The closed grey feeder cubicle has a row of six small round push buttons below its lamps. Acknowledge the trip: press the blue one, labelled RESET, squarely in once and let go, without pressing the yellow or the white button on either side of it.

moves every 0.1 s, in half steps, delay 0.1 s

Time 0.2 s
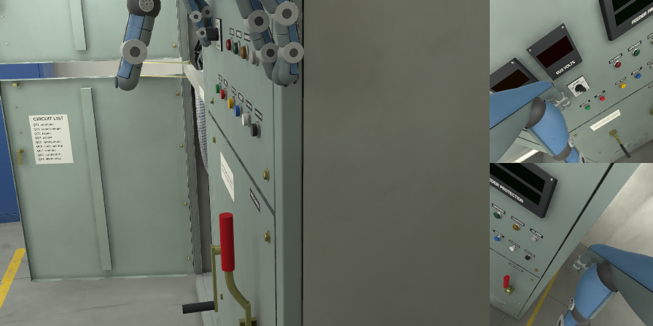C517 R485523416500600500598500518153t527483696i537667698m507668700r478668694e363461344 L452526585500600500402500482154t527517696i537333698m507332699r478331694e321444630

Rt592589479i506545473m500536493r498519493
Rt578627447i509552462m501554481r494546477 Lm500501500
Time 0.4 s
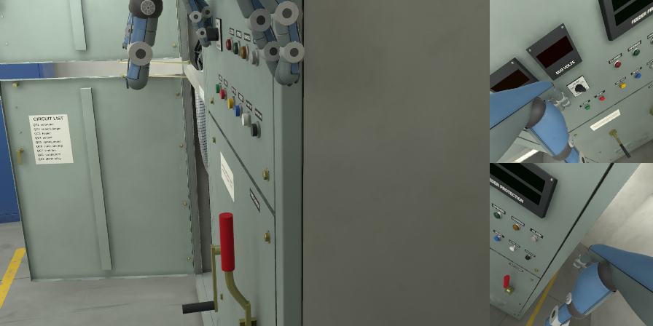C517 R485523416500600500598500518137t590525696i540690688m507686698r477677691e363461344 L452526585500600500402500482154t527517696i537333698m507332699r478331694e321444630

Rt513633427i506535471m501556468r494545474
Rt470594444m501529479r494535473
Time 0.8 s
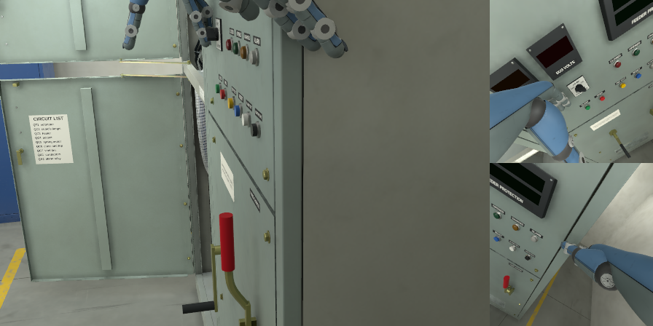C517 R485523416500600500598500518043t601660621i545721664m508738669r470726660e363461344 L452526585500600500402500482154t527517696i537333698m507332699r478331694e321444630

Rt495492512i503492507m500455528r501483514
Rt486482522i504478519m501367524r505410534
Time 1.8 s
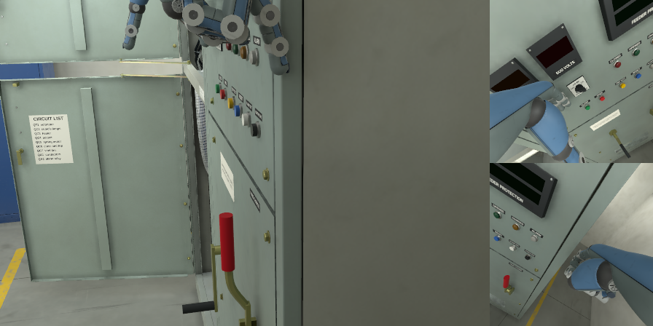C517 R485523416500600500598500519000t557624651i550676693m509564604r482560595e363461344 L452526585500600500402500482154t527517696i537333698m507332699r478331694e321444630

R473508485504472493500t499499500
R465514482507464489500 Lm500499500
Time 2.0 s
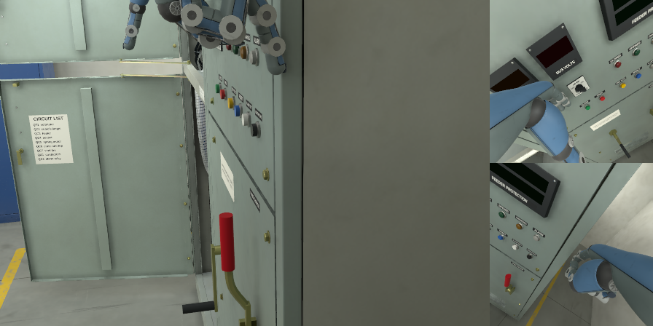C517 R484524415502600501596497527000t556624651i550676693m509564604r482560595e361465340 L452527586500600500402500482154t527517696i537333698m507333699r478331694e321444630

R464520486509460488500
R465524492511458486500
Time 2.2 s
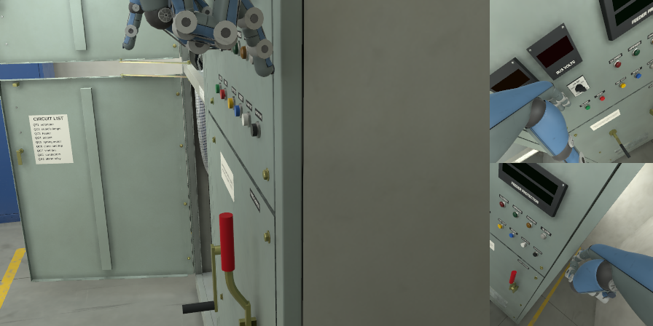C517 R481525413505600502593494535000t556624651i550676693m509564604r482560595e360468337 L452526585500600500402500482154t527517696i537333698m507332700r478331694e321444630

R469528503511460486500
R473532512514460485500
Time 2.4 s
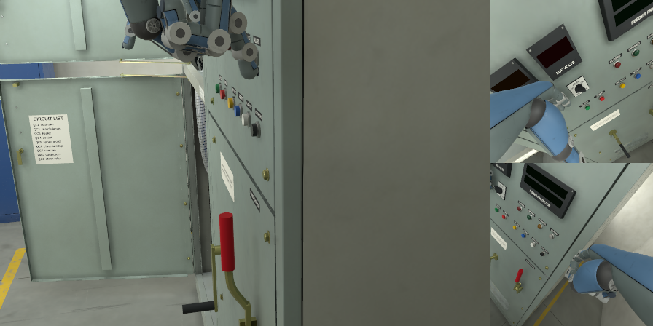C517 R479528413510599507587488547000t556623651i550676693m509564604r482560595e357476330 L452526585500600500402500482154t527517696i537333698m507332700r478331694e321444630

R472536524514462485500 L497498505
R475540529517462481500
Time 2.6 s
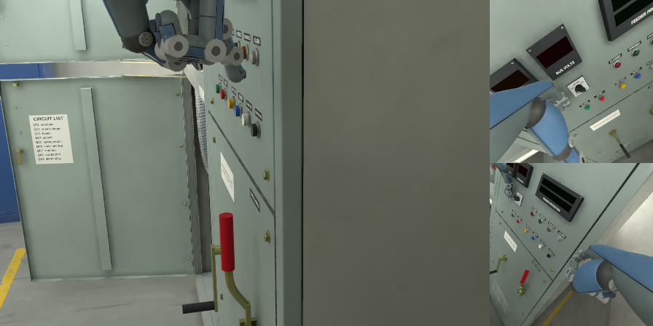C517 R477531414514598512580482557000t556623651i550676693m509564604r482560595e355483326 L452526585500600500402500482154t527517696i537333698m507332700r478331694e321444630

R475546539519464480500
R477550548521466478500
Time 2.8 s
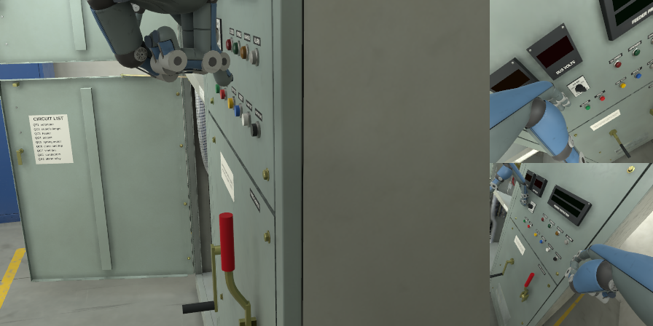C517 R475535417518597518571475566000t556623651i550676693m509564604r482560595e354491322 L452526586500600500402500482154t527517696i537333698m507332700r478331694e321444630

R475556562524470477500
R477558575525474473500
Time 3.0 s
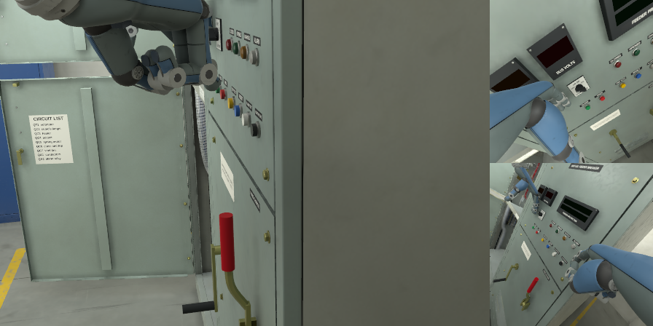C517 R473541424524593528559463572000t556623651i550676693m509564604r482560595e353501319 L452526585500600500402500482154t527517696i537333698m507332700r478331694e321444630

R476564587526480469500
R474564595526486467500
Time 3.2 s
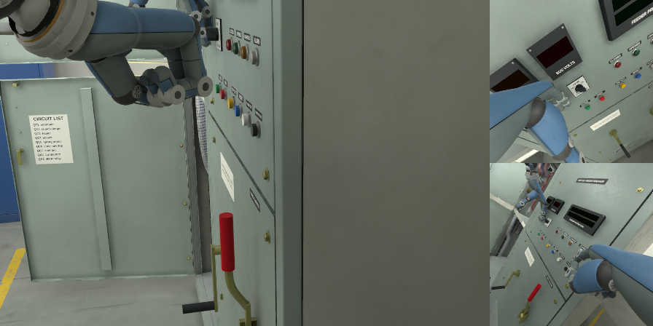C517 R472546432530588536550453573000t556623651i550676693m509564604r482560595e352506317 L452526585500600500402500482154t527517696i537333698m507332700r478331694e321444630

R476556589524494468500
R480542569518498475500
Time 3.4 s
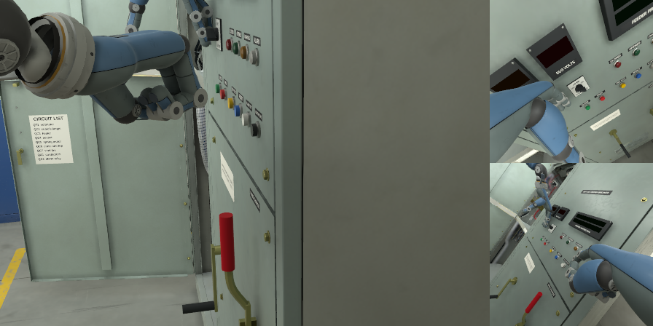C517 R471551439536584542544445571000t556623651i550676693m509564604r482560595e352508317 L452526586500600500402500482154t527517696i537333698m507332700r478331694e321444630

R484526552513502480500
R486520544509502486500
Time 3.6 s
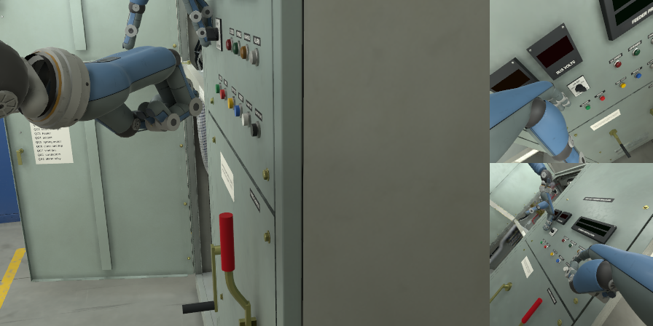C517 R470555445543577546539438568000t556623651i550676693m509564604r482560595e353512317 L452526586500600500402500482154t527517696i537333698m507332700r478331694e321444630

R486520544509502486500
R487522548508504483500
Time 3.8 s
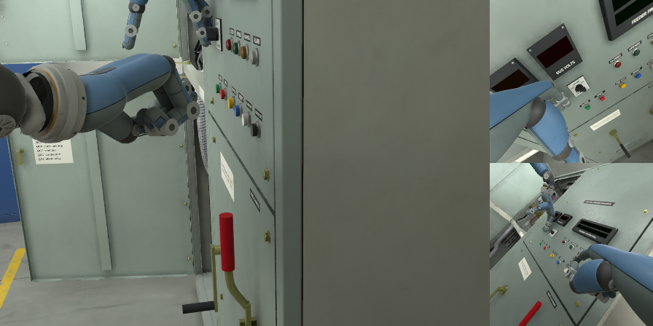C517 R470556448546575547537435566000t556623651i550676693m509564604r482560595e353513317 L452526585500600500402500482154t527517696i537333698m507332700r478331694e321444630

R486530562509508478500
R481534582511514470500 L498498502
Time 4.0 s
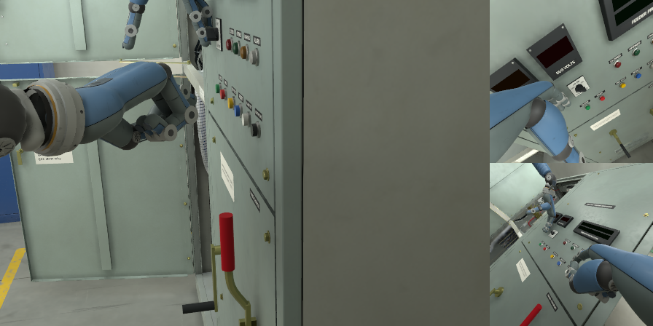C517 R470559453553570549534430563000t556623651i550676693m509564604r482560595e356516318 L452526585500600500402500482154t527517696i537333698m507332700r478331694e321444630

R479538592510518467500
R481534590508520465500
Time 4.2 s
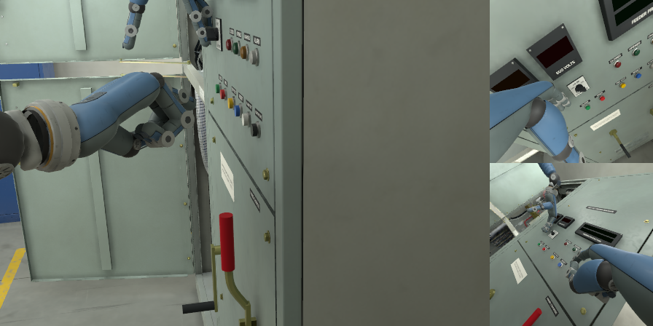C517 R469563461562563547530425559000t556623651i550676693m509564604r482560595e362518320 L452526585500600500402500482154t527517696i537333698m507332700r478331694e321444630

R485532585506522466500e606520565
R490532580504522466500
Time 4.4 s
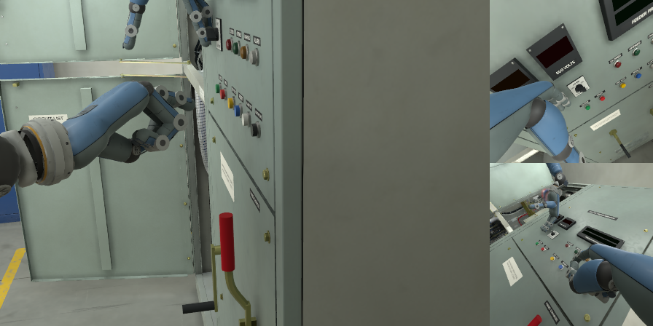C517 R469565467570556545527422556000t556623651i550676693m509564604r482560595e366518323 L452526586500600500402500482154t527517696i537333698m507332700r478331694e321444630

R495530577502524466500
R501528574497526467500
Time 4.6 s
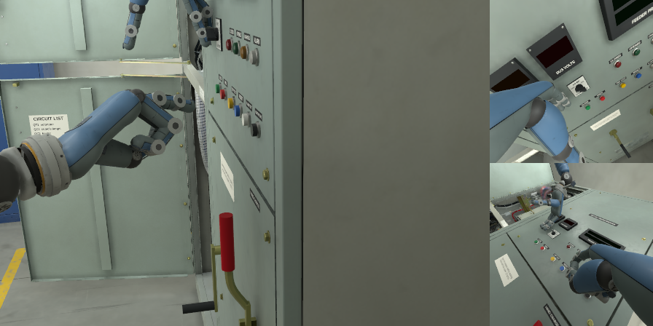C517 R469567473578548539523419553000t556623651i550676693m509564604r482560595e375521329 L452526585500600500402500482154t527517696i537333698m507332700r478331694e321444630

R507526569495530466500
R512522564493530468500
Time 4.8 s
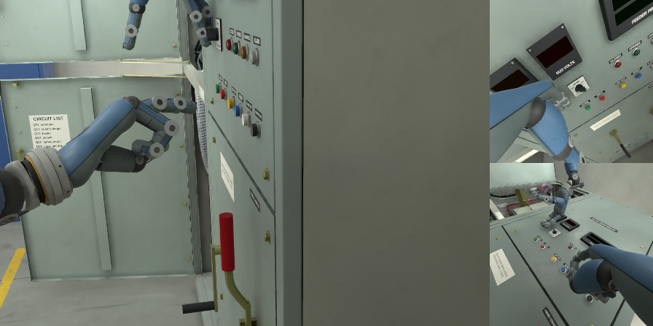C517 R470570479586540532519416551000t556623651i550676693m509564604r482560595e386524338 L452526585500600500402500482154t527517696i537333698m507332700r478331694e321444630

R516518555493528470500
R519510541493524476500e565552603
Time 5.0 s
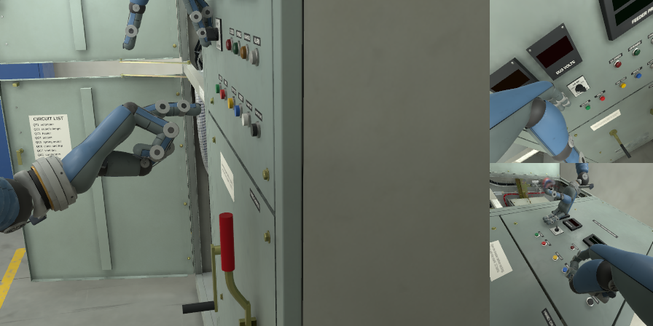C517 R472572484592531523516416551000t556623651i550676693m509564604r482560595e396529349 L452527586500600500402500482154t527517696i537333698m507332700r478331694e321444630

R518504527494520480500
R515498514495514487500
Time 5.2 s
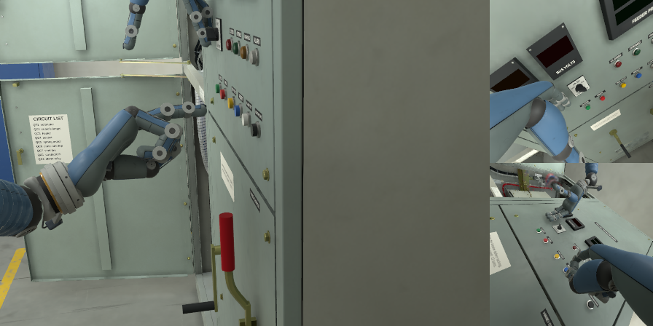C517 R474572487596524515514415552000t556623651i550676693m509564604r482560595e403534359 L452527586500600500402500482154t527517696i537333698m507332700r478331694e321444630

R509498504
hold
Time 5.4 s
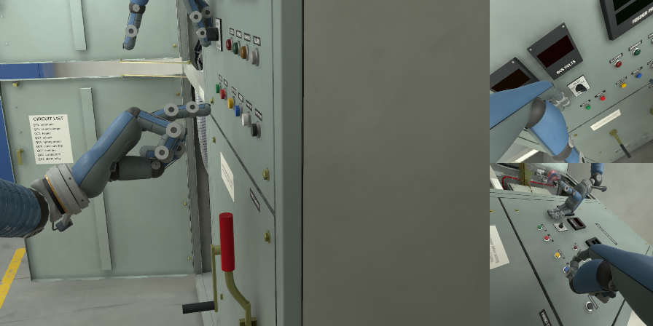C517 R476572488597521510512416552000t556623651i550676693m509564604r482560595e406537364 L452527586500600500402500482154t527517696i537333698m507332700r478331694e321444630

hold
R496496499
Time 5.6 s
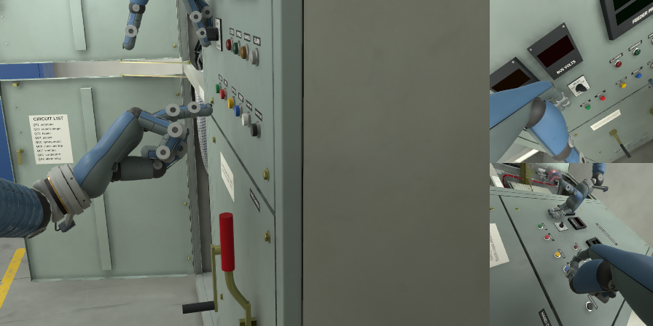C517 R476572488597520510512416553000t556623651i550676693m509564604r482560595e406537365 L452527586500600500402500482154t527517696i537333698m507332700r478331694e321444630

hold
hold
hold
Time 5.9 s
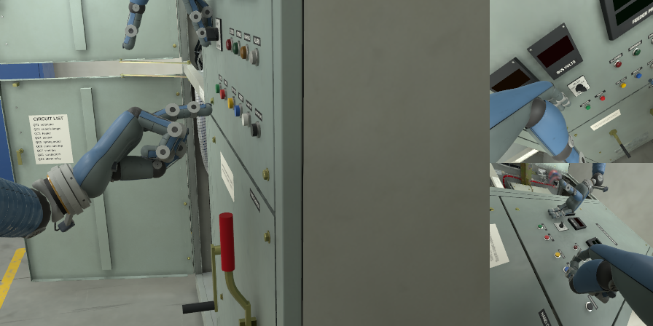C517 R476572488597521510512416553000t556623651i550676693m509564604r482560595e406537365 L452527586500600500402500482154t527517696i537333698m507332700r478331694e321444630

R497496497
R497494497
hold
R496496499
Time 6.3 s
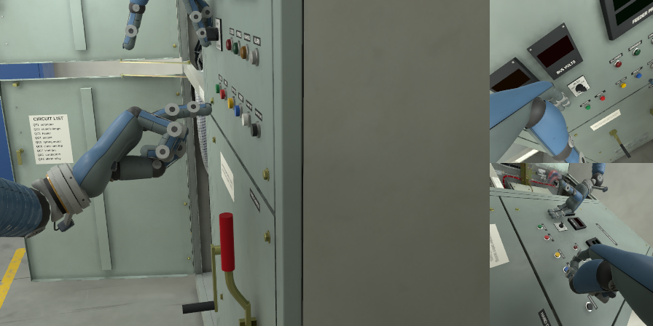C517 R476572488597521510512416553000t556623651i550676693m509564604r482560595e406536364 L452527586500600500402500482154t527517696i537333698m507332700r478331694e321444630

hold
hold
R518506500
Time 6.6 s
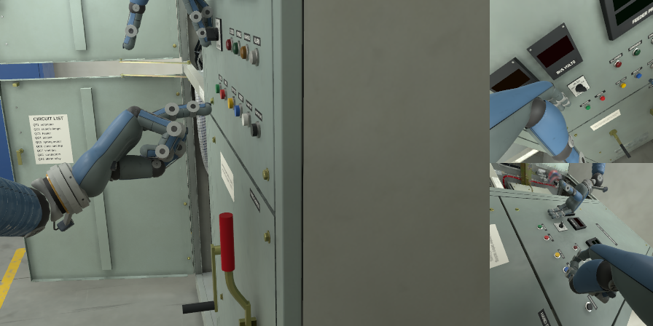C517 R476572488597521510512416553000t556623651i550676693m509564604r482560595e406536364 L452527586500600500402500482154t527517696i537333698m507332700r478331694e321444630

R538512503
R552512504
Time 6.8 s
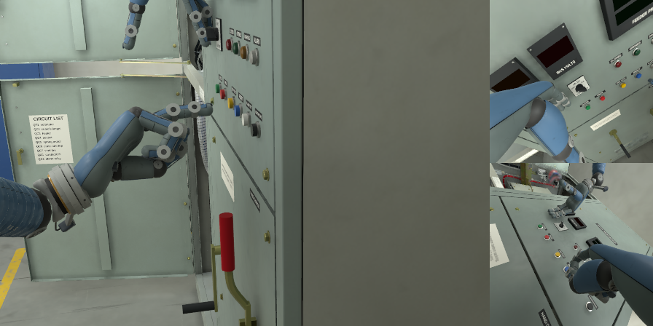C517 R477573488597521510512416553000t556623651i550676693m509564604r482560595e406536365 L452526586500600500402500482154t527517696i537333698m507332700r478331694e321444630

R550504507
R541498507
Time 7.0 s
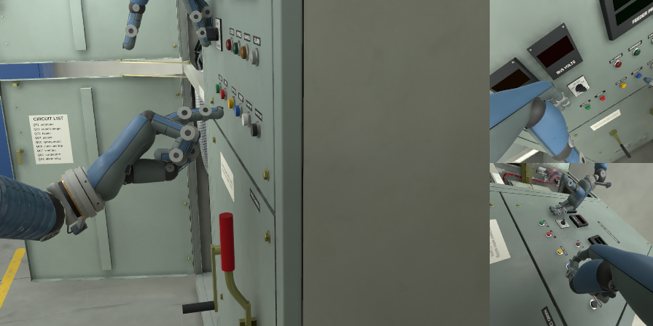C517 R484574489597520510512416553000t556623651i550676693m509564604r482560595e407536367 L452527586500600500402500482154t527517696i537333698m507332700r478331694e321444630

R532496505e506504512
R524494503
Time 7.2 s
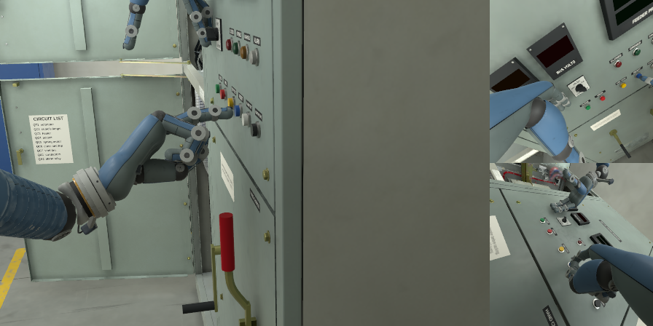C517 R487575490597520510512416553000t556623651i550676693m509564604r482560595e408536367 L452527586500600500402500482154t527517696i537333698m507332700r478331694e321444630

R520496503 L496496499
R516496502
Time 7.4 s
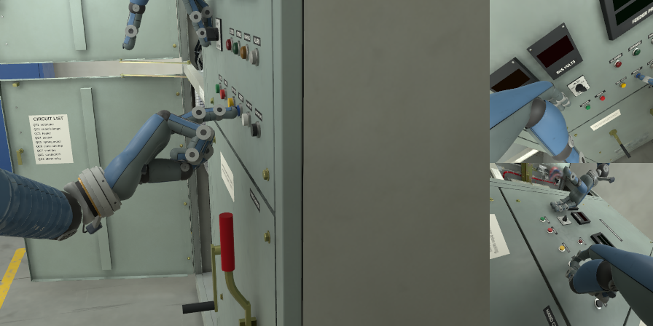C517 R488574490597519511511416553000t556623651i550675693m509564604r482560595e408536368 L452526586500600500402500482154t527517696i537333698m507332700r478331694e321444630

hold
hold
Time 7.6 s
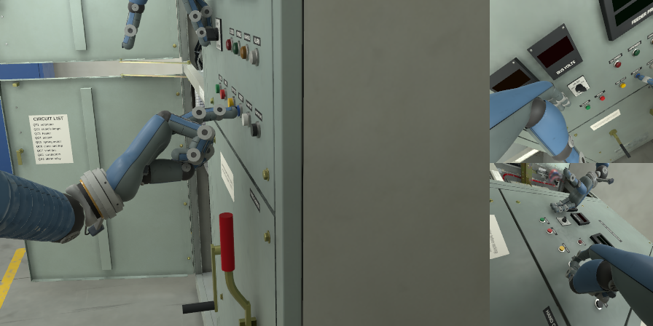C517 R489574490598519512510415552000t556623651i550674694m509564604r482560595e408537368 L452526586500600500402500482154t527517696i537333698m507332700r478331694e321444630

R510496500499506504500i501502500
hold
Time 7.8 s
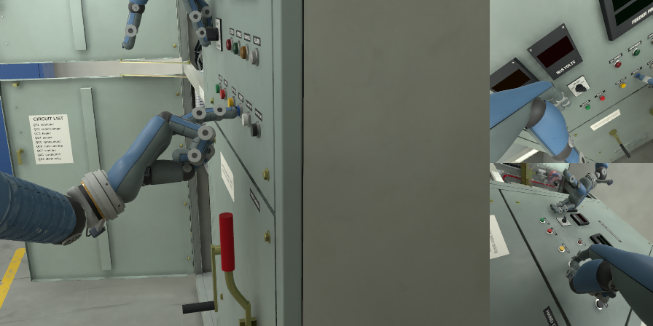C517 R489574490598518513509415552000t556623651i549674694m509564604r482560595e408537368 L452526586500600500402500482154t527517696i537333698m507332700r478331694e321444630

Ri501502499
R504494501i501502499
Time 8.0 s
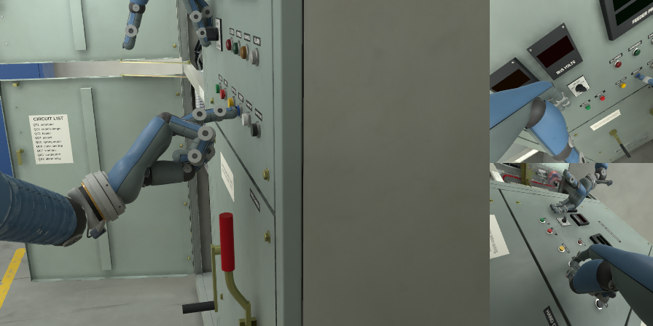C517 R489574490598517513508415552000t556623651i550675694m509564604r482560595e408537368 L452526586500600500402500482154t527517696i537333698m507332700r478331694e321444630

R479494495
R449494490i501502499
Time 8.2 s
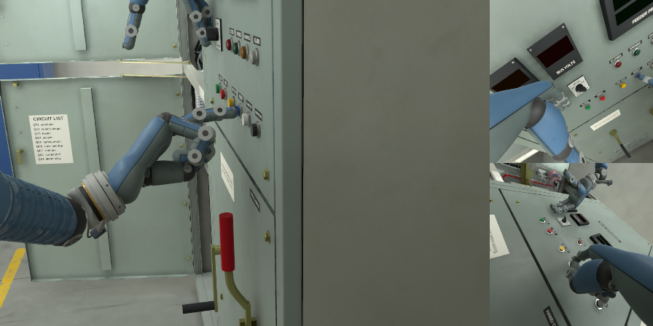C517 R488574490598518512509415552000t556623651i550676693m509564604r482560595e408537368 L452527586500600500402500482154t527517696i537333698m507332700r478331694e321444630

R420494484
R402494482i500499500e488512481
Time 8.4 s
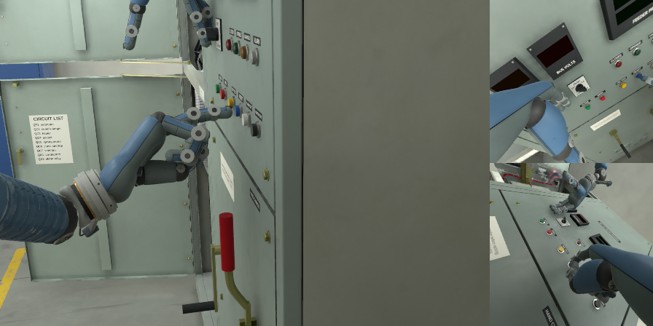C517 R482574489597519511511416553000t556623651i551677693m509564604r482560595e407537366 L452527586500600500402500482154t527517696i537333698m507333700r478331694e320444630

R394496478e486520480
R394498478e488520483
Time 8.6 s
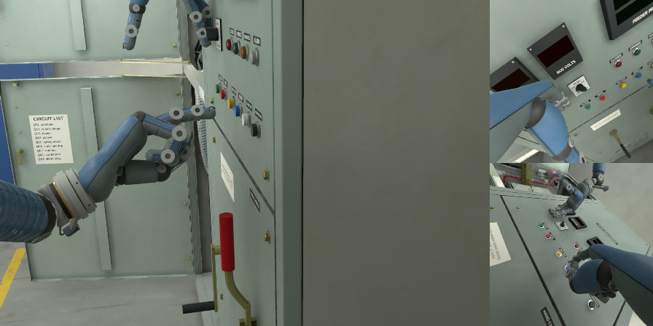C517 R473574487597520510512416553000t556623651i551676693m509564604r482560595e406538364 L452526586500600500402500482154t527517696i537333698m507332700r478331694e320444630

R398498479e491518488
R408498481e492518490
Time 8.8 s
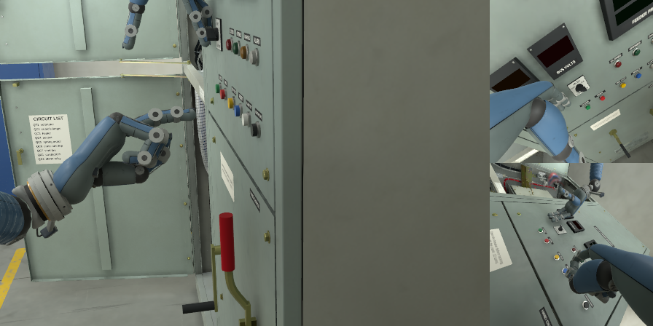C517 R466574486597520510512416553000t556623651i551676693m509564604r482560595e405539363 L452526586500600500402500482154t527517696i537333698m507332700r478331694e320444630

R437498490
hold
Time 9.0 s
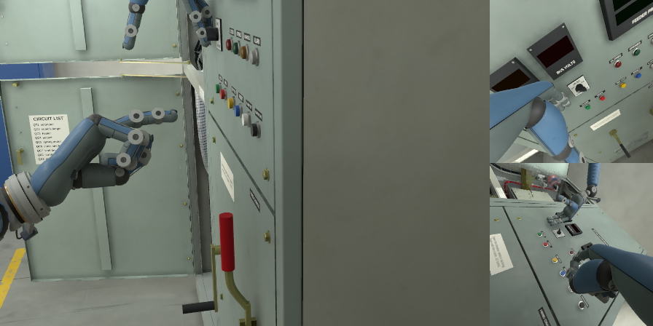C517 R458574484597520510512416553000t556623651i551676693m509564604r482560595e404540361 L452526586500600500402500482154t527517696i537333698m507332700r478331694e321444630

R492498498
hold
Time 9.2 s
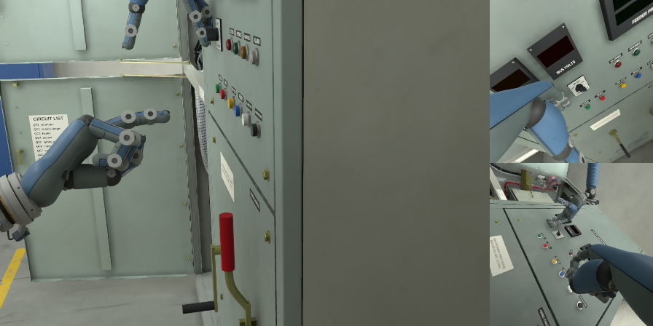C517 R456574484597520510512416553000t556623651i551676693m509564604r482560595e403541361 L452526586500600500402500482154t527517696i537333698m507332700r478331694e321444630

hold
R496496499 L473496494
